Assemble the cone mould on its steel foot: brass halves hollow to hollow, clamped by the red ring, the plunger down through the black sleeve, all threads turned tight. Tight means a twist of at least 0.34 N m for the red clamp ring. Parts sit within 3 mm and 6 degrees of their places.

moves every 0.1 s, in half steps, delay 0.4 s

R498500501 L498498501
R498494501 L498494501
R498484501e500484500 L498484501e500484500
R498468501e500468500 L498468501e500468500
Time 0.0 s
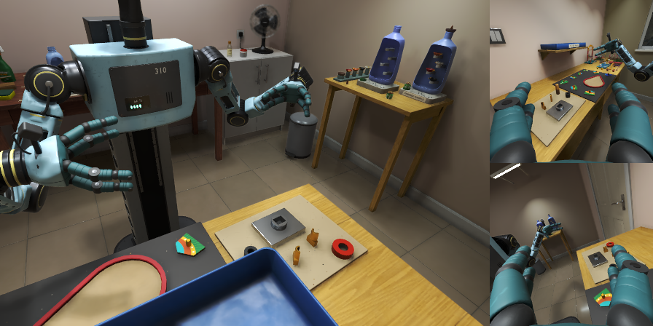C534 R445571361588507548542537417112t519434631i519566631m481566631r481434631e368617385 L536578449464509407407504536112t519566631i519434631m481434631r481566631e499619525

R498450501e500452500 L498452501e500452500
R497438502e502444496 L497438502e504446499
R497434502e501442494 L497436502e507444500
R498440501e500446497 L498440501e504446499
R498446501e500448500 L498446501e500448500
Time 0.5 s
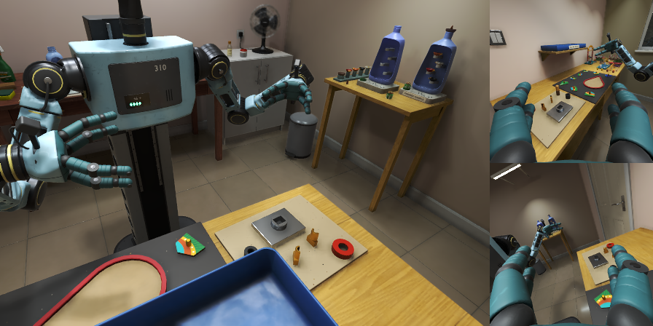C534 R445567361588507548542537417112t519434631i519566631m481566631r481434631e368615385 L536575448464509407407504536112t519566631i519434631m481434631r481566631e500617525

R498448501e500448500 L498446501e500448500
R498448501e500448500 L498448501e500448500
R498448501e500448500 L498448501e500448500
R498448501e501448502 L498448501e500448500
R498450501e501448502 L498448501e500448500
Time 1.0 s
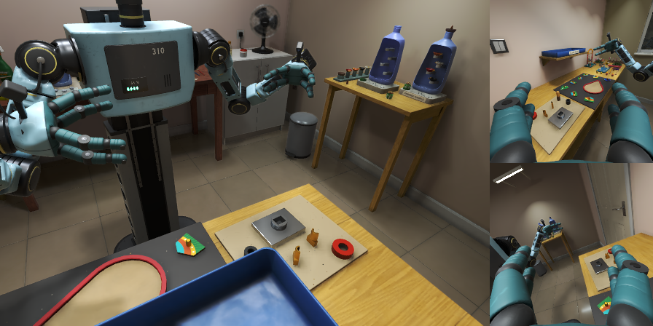C534 R445555361588507547542537417112t519434631i519566631m481566631r481434631e368603384 L536562449464509407407504536112t519566631i519434631m481434631r481566631e501605525

R497456502e499452506 L498454501e494450499
R497468502e497460507 L497468502e492460499
hold
hold
L498498501
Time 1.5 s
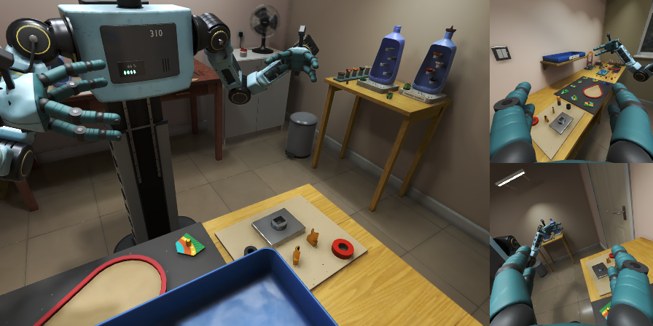C534 R445544361588507548542537417112t519434631i519566631m481566631r481434631e368592384 L536551448464509407407504536112t519566631i519434631m481434631r481566631e500594525

hold
hold
hold
B502501500
R498498501 B511505500
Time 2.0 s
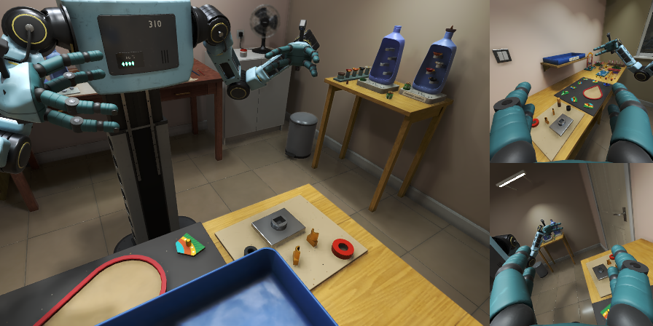C534 R444541361588507548542537417112t519434631i519566631m481566631r481434631e368587385 L536548449464509407407504536112t519566631i519434631m481434631r481566631e499589525

B524511500
B538518500
B548522500
B552524499
B550523499
B543520500
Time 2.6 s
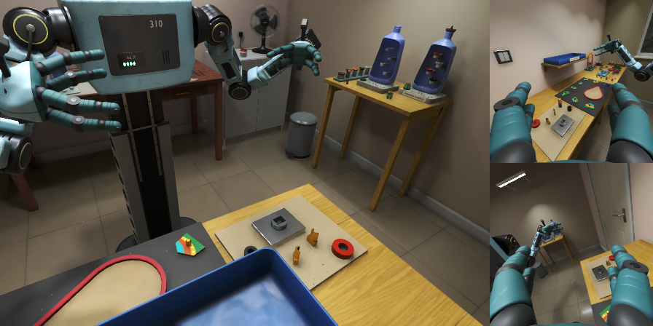C534 R447540360588507547542536417112t519434631i519566631m481566631r481434631e372587383 L538547447465509407407505536112t519566631i519434631m481434631r481566631e503589523

B532515500
B517508500
hold
hold
hold
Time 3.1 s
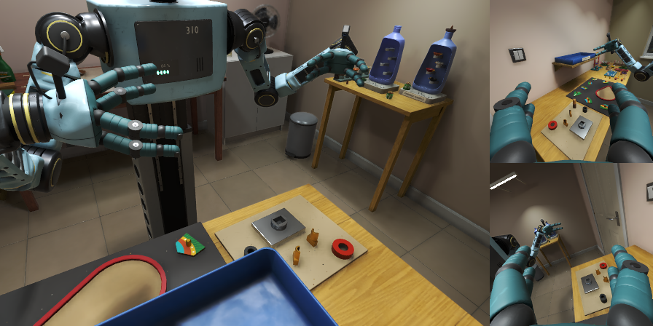C534 R473541345588507547542537417112t519434631i519566631m481566631r481434631e395587369 L564549432464509407407504536112t519566631i519434631m481434631r481566631e527589509

hold
hold
hold
hold
hold
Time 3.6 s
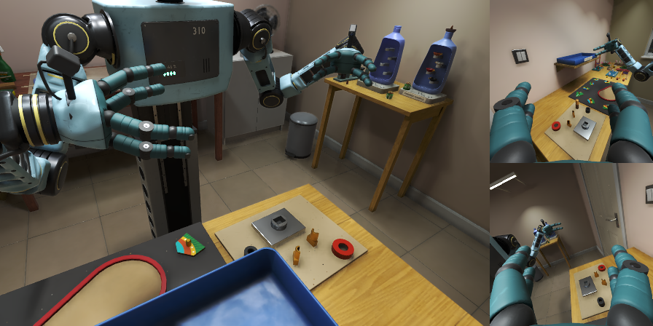C534 R475540344588507547542536417112t519434631i519566631m481566631r481434631e399587367 L566548431464509407407505536112t519566631i519434631m481434631r481566631e530589507

R495498503
hold
hold
hold
L498504494501500502500
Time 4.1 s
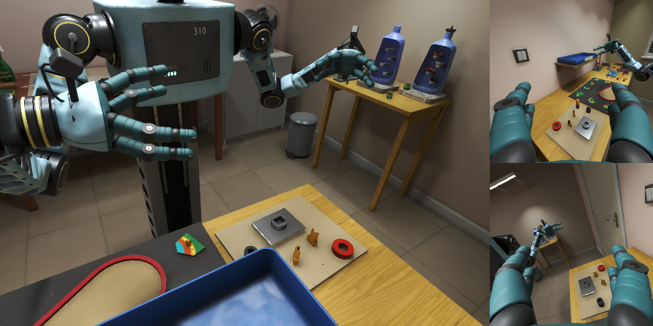C534 R476541343588507547542537417112t519434631i519566631m481566631r481434631e399587367 L567548430464509407407504536112t519566631i519434631m481434631r481566631e531589507

L501514477506498505500e506502491
L505532448514496512500e512504482
L505550418522494517500e519508472
L502570388529492521500e525508463
L493584365537490521500e528508453
